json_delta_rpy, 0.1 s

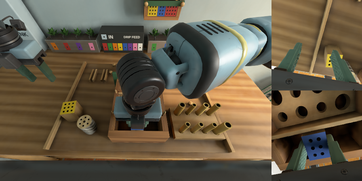R 327 -5 87, 0 0 -100, -2 -100 0, 38. L 456 319 165, 0 0 -100, -1 -100 0, 58. Base. Head 0 53. Camera 198 0 434, 60 0 -80, 0 -100 0

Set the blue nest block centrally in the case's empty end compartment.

{"right": {"position": {"x": 0.1, "y": 0.3, "z": -0.5}, "grip": 0.26}}
